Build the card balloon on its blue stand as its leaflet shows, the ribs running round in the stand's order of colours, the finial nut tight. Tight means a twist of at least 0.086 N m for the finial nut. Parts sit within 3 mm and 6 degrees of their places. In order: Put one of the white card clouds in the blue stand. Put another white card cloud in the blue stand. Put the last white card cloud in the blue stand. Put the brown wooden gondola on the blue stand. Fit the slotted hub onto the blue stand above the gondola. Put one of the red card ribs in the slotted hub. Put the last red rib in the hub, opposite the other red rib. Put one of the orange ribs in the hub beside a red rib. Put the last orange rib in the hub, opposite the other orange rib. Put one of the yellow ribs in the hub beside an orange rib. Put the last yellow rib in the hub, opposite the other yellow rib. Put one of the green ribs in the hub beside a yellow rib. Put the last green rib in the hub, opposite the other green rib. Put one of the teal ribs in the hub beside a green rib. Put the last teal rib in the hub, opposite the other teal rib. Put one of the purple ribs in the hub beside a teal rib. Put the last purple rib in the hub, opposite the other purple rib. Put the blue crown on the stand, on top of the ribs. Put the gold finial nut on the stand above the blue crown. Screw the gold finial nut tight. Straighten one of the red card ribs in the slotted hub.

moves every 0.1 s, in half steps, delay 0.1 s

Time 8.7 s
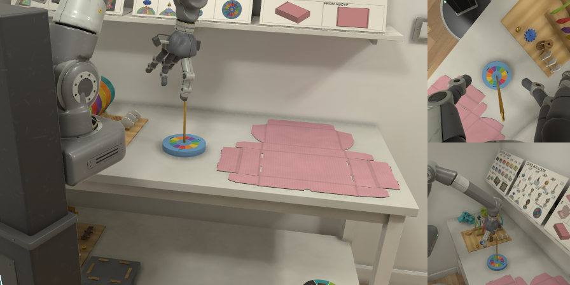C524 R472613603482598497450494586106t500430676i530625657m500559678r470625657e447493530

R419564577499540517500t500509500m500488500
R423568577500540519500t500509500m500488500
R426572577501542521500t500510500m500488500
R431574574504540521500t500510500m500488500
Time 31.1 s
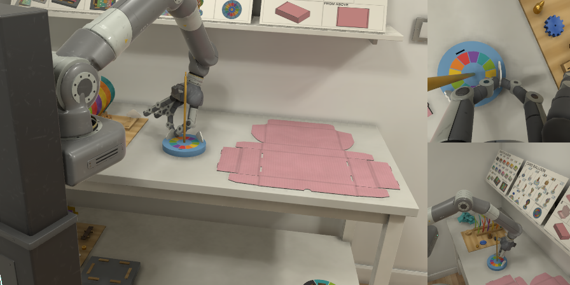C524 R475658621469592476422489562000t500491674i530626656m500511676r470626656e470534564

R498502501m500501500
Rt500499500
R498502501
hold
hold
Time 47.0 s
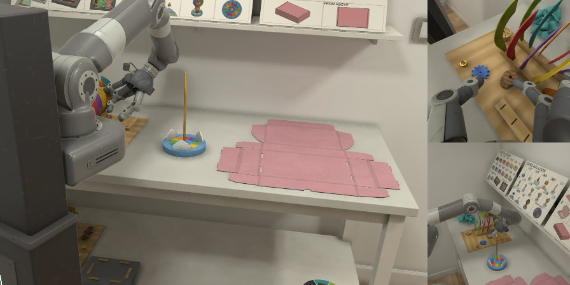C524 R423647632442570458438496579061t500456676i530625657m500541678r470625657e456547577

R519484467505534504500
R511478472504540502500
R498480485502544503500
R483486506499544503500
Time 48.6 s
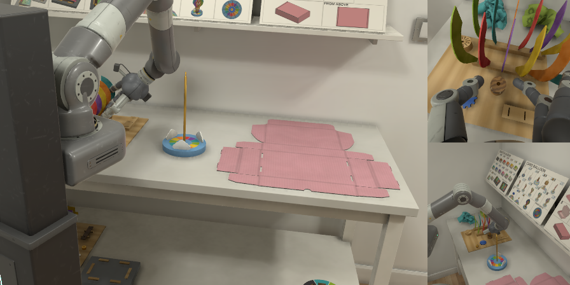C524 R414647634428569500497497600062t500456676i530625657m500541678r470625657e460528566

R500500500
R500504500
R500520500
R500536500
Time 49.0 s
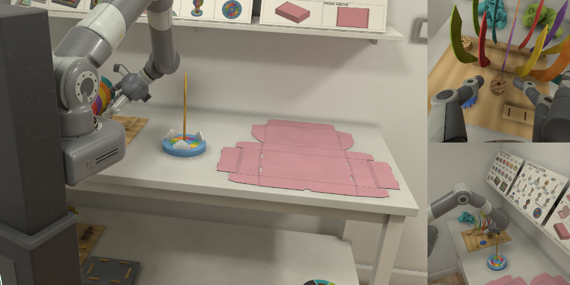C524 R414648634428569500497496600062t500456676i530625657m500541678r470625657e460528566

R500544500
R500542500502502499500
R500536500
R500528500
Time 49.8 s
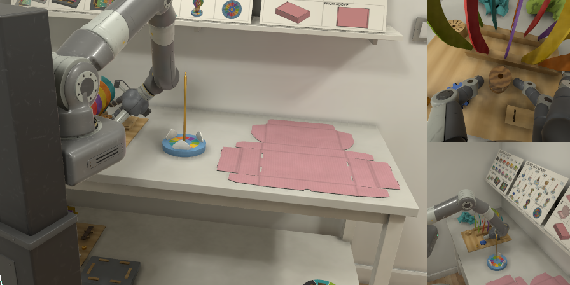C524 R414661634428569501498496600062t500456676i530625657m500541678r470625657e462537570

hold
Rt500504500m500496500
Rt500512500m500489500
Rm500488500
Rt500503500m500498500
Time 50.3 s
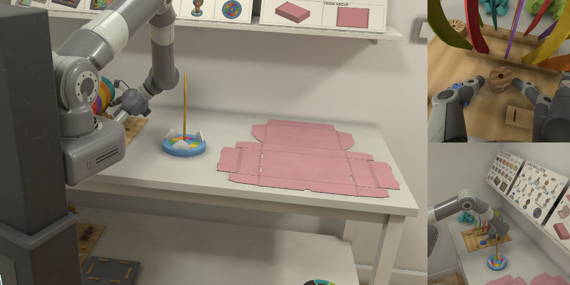C524 R414661634428569501498496600055t500459676i530625657m500537678r470625657e462537570

Rt500506499i500498502m500491498r500497502
Rt500503500i500499500m500497500r500499500
Rt500506499i500499501m500491498r500499501
Rt500514496i500496503m500480494r500496503
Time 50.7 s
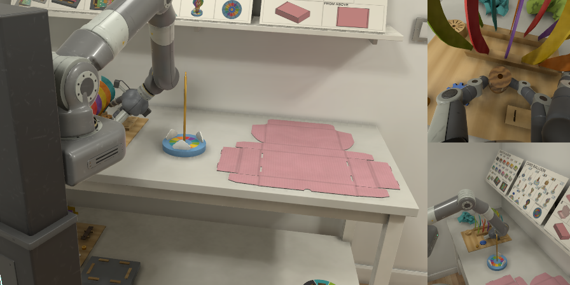C524 R414661634428569501498496600038t500467675i530624658m500528677r470623658e462537570

Rt500516495i500494505m500477492r500493506
Rt500516496i500492507m500479493r500492506
Rt500514496i500492506m500482494r500492506
Rt500512497i500492506m500483495r500492506
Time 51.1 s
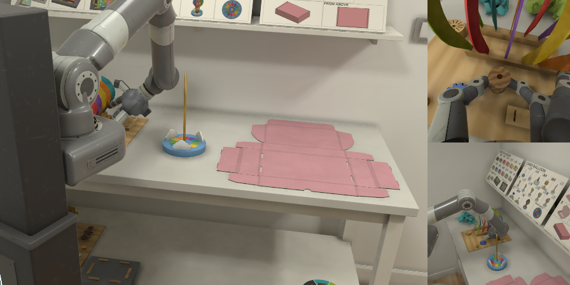C524 R414661634428569501498496600033t500470675i530618663m500526677r470617663e462537570

Rt500510498i500494504m500485496r500492505
Rt500509498m500487496r500492505
Rt500508498m500488497r500492505
Rt500507498m500489497r500492505
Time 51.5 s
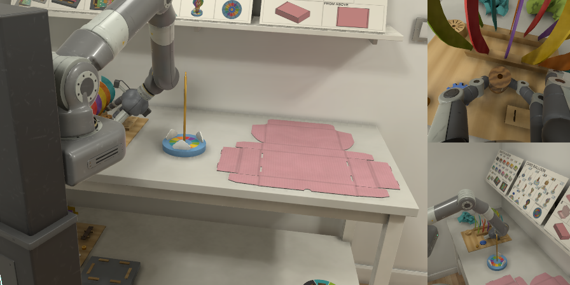C524 R414661634428570501498496600034t500470675i530606672m500527677r470609668e462537570

Rm500490497r500492505
Rt500506499m500491498r500492505
R500498500t500505499i500504497m500492498r500492504
R500484500r500492504
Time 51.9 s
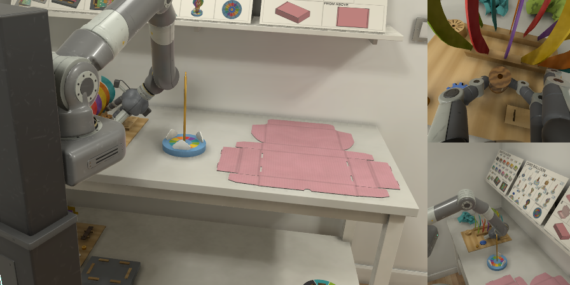C524 R414661634428570502498495600034t500470675i530604673m500527677r470605671e462537570

R502470499t500505499m500493498
R511462495t500504499r500496502
R524458492500496500500i500506496m500494498r500498501
R542452488500494500500i500507496r500500499
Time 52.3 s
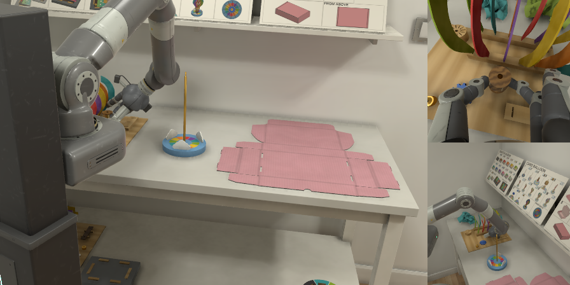C524 R415656634428570502499496600035t500469676i530603674m500527677r470597675e462533568

R556446484500492500500r500502499
R569432478500488500500
R577416475500486500500
R581408475498486501500t500505499i500500499m500491498r500498501
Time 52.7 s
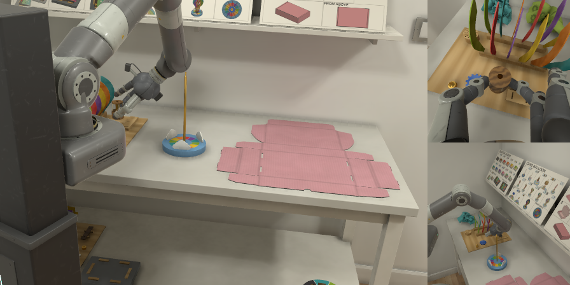C524 R427643630429570498493496600035t500469676i530609670m500527677r470598675e465526562

R583408474497486499500t500506499i500499501
R586410474497484499500i500497502r500497501
R584410473498484501500i500494503m500492498r500498501
R583410471498486501500t500505499i500498501m500493498
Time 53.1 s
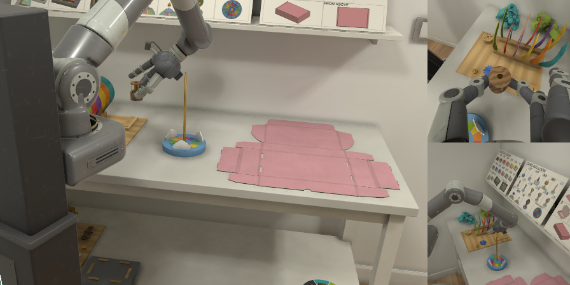C524 R445623624430571490483496598034t500469676i530608670m500527677r470596675e468518553

R583412471498486501500t500504499m500494499r500502499
R582420472498486501500t500503499i500499500m500495499r500505498
R577432475497488502500i500500499m500496499r500508496
R564446481498490504500t500502499i500501499r500509496
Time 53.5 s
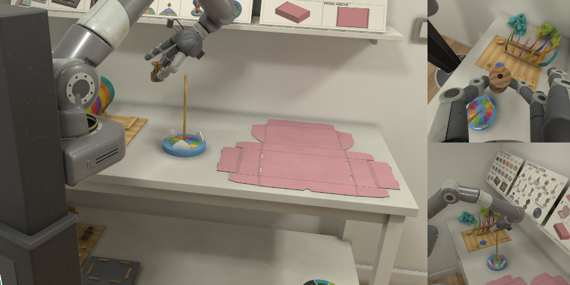C524 R463604618431571484473496596035t500469676i530605672m500528678r470597675e472515547

R551460487499492503500i500504497m500496499r500508495
R537474491498494501500i500505497r500507496
R526482493498494501500t500503499m500495498
R517488494t500504499i500500501m500493498r500501500
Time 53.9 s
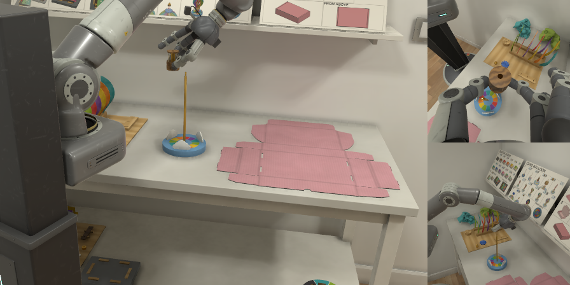C524 R475594614431570480468496595035t500469676i530607670m500528678r470607670e477517545

R512492497t500505499i500496502r500496502
Rt500506499i500493504m500492498r500495503
R500498500r500495503
Ri500493504r500493504
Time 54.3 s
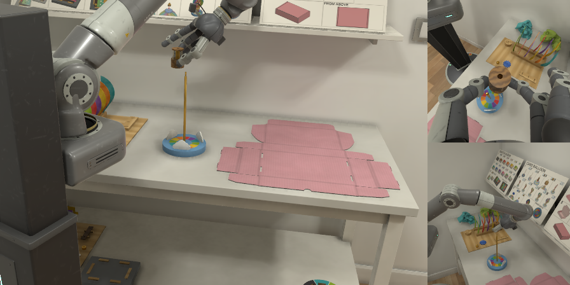C524 R478592613431570479467496594035t500469676i530605671m500527677r470606671e478519546

Rt500505499i500494503r500494503
Rt500504499m500493498r500496502
Ri500499500m500494499
R502500499i500503499r500501499
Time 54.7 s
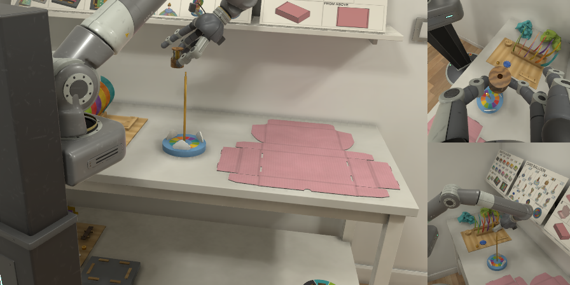C524 R478592613431570478466496594034t500469676i530598675m500527677r470599674e478519546

R514504491i500505498r500503498
R526506486t500503499i500505498m500494498r500504498
R530506484497500499500i500504497m500495498r500505497
R522504486t500502500i500504497m500496499r500505497
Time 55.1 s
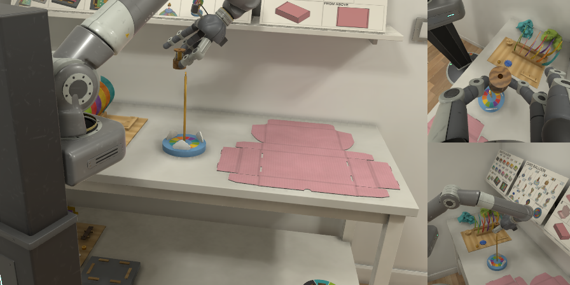C524 R481593612431570478466496594035t500469676i530602673m500528678r470601673e479519545

R514504491t500503499i500505497m500495499r500505497
R508502495t500504499i500503499m500493498r500502499
R505504497i500499501r500499501
R502508499i500496502r500497502e494500506
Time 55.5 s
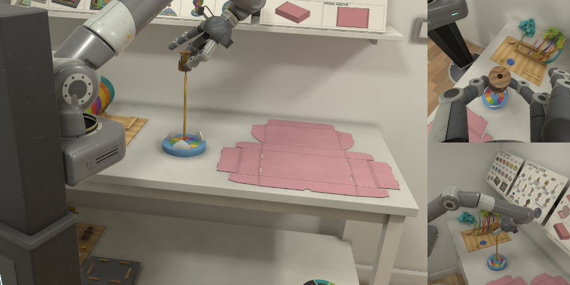C524 R485594610432569478466497594035t500469676i530608670m500527678r470607670e481520544

R500510500i500497501r500497502
R498510501t500505499i500497501r500497501
R500510500
R499512498
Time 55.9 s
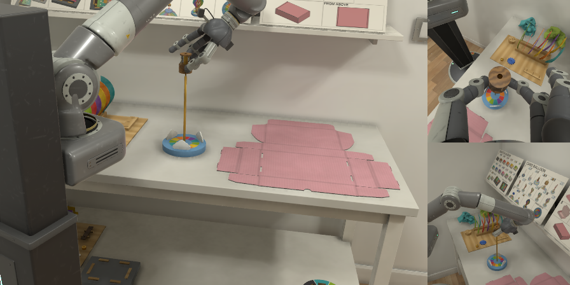C524 R485596610432569478466497594035t500469676i530603672m500527677r470604672e480521545

R499512498
R500512500
R501510502502500499500
R500510500
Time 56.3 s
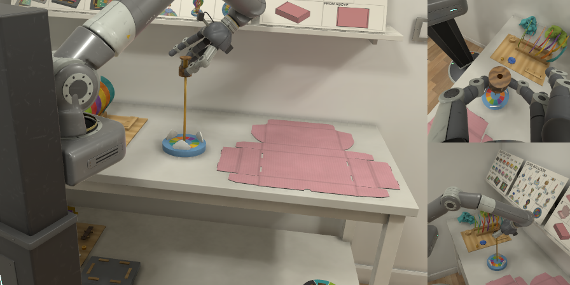C524 R485598610432569477466497594035t500469676i530602672m500527677r470602672e481522546

R500510500
R500510500
R500506500
hold
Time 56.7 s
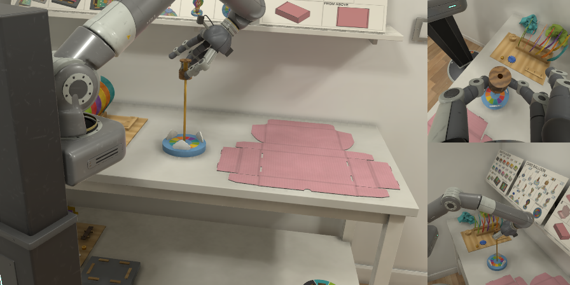C524 R485601610432570478466497594035t500469676i530602672m500527677r470602672e481522546

hold
R500534500t500504499i500501500m500494499r500501500
R500570500
R500584500
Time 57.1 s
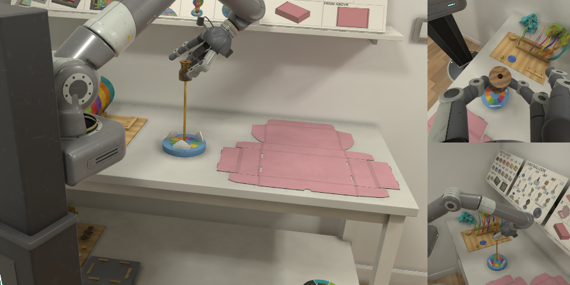C524 R485604609432570478466497594035t500469676i530603672m500527677r470603672e481523546

R500580500
R500578500i500501499m500495499r500501499
R500580500t500504499i500502499r500502499
R500580500i500503498m500496499r500503498
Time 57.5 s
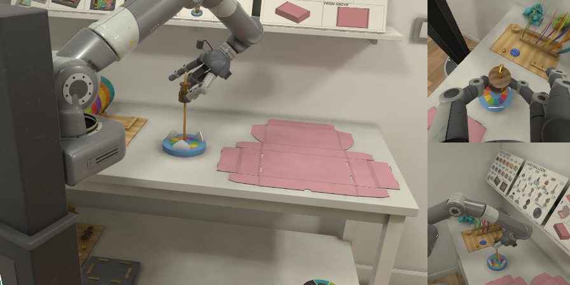C524 R485622610432570478466497594035t500469676i530603672m500527678r470603672e485531550

R500580500t500503499i500504498r500504498
R500580500i500504498r500504498
R500578500i500503498
R500572500t500504499
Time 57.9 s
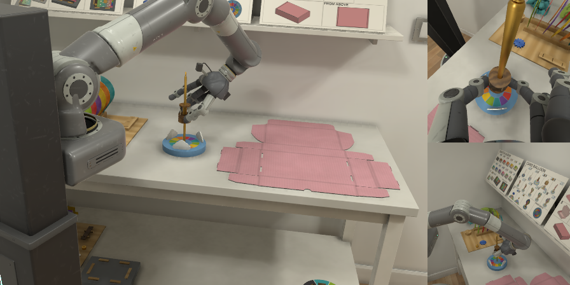C524 R485640609432569477466497594035t500469676i530608670m500527678r470608669e488540554

R500564500m500495499
R500550500i500499501r500498501
R500538500i500498501
R500524500i500497502r500497501
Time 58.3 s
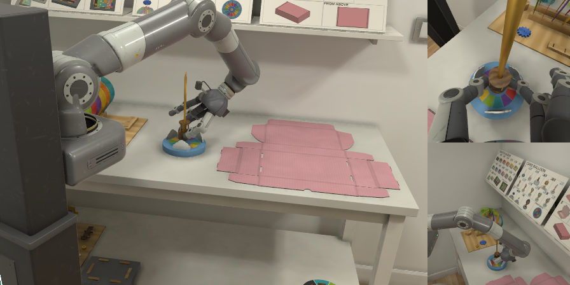C524 R485654609432569477466497594035t500468676i530609669m500527678r470609669e490549556

R500516500
hold
hold
Ri500501499r500501500
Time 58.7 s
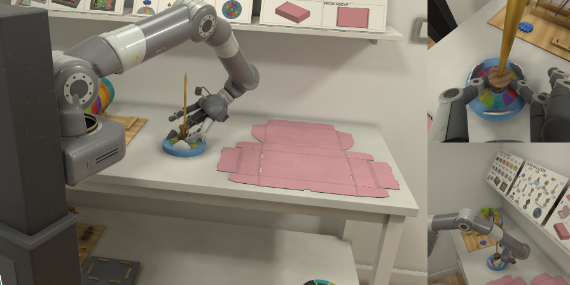C524 R485658610432570478466497594035t500469676i530606671m500527678r470606670e490552557

hold
Rt500503499m500496499r500501500
Rt500501500i500500501m500499500r500499500
Rt500499500i500499501m500501500
Rt500498500m500502500
Rt500496500m500503500
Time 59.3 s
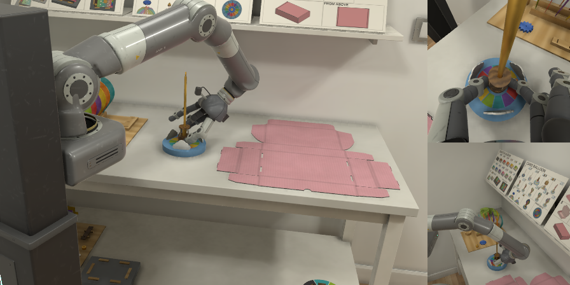C524 R485658610432570478466497594036t500468676i530607670m500528678r470606670e490552557

Rt500495500m500504500
Rt500493500i500509494m500509500r500509494
Ri500514490r500514491
Ri500515489r500514490
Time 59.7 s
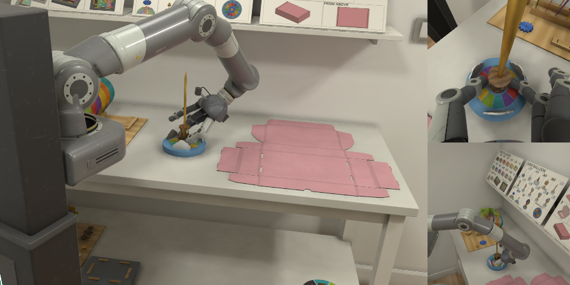C524 R485658610432570478466497594049t500462676i530610668m500534678r470610667e490552557

Ri500511492r500510493
Ri500506495r500506495
Ri500503497r500504497
hold
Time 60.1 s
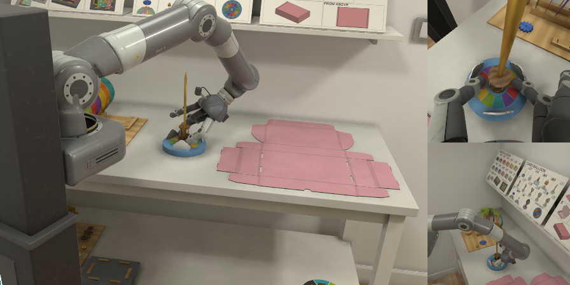C524 R485658610432570478466497594055t500460676i530623658m500538678r470623658e490552557

Ri500502499
R500498500
R501482502
R506462501
R514456503
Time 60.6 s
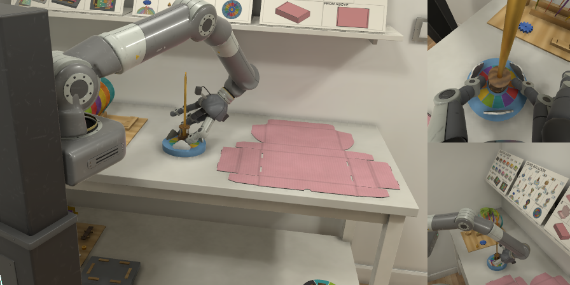C524 R485657610432570478466497594055t500460676i530625657m500538678r470625657e490551557

R520462506
R519472507
R513480506
R506490501
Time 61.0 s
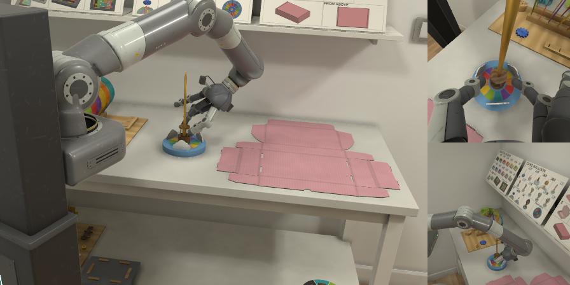C524 R489648611432570478466497594055t500460676i530625657m500538678r470625657e490548555

hold
R502500499
hold
R500498500500498500500t500496500m500504500
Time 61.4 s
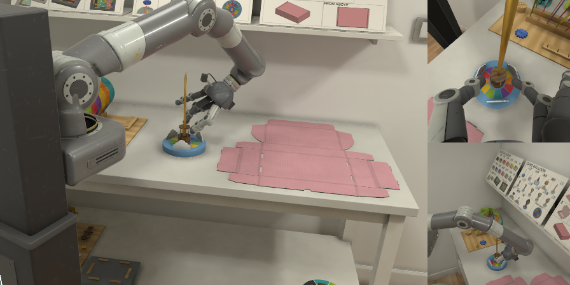C524 R490647611432570478466497594055t500460676i530625657m500538678r470625657e490548555

R494484499500494500500t500487500m500513500
R490466495503486501500m500512500
R484446489504476500500
R476430484506468498500
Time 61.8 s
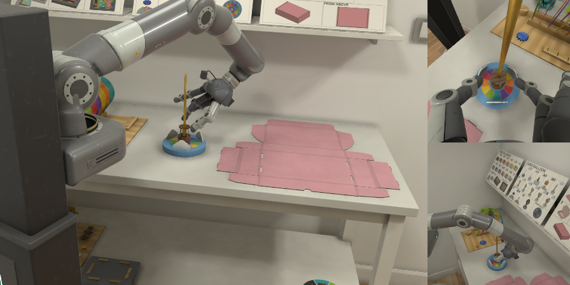C524 R489643610433570475461496592072t500452676i530625657m500547678r470625657e489546555

R465416477508458497500
R455406467510450496500
R449408457510442494500
R443418451512438493500
